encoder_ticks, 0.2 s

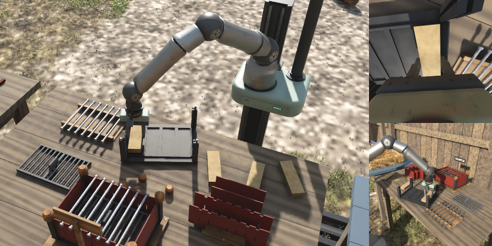R joints 33 52 -10 80 10 49 -67, 518 -385 57, 0 0 -100, 37 -93 0, 50. Torso joints 582. Base. Camera 1513 185 1189, -69 -25 -68, -37 93 3
2419,2635,1934,2963,2166,2604,1280,50,582,0,0,2048

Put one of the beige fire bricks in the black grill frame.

2420,2642,1936,2963,2167,2596,1280,40,582,0,0,2048
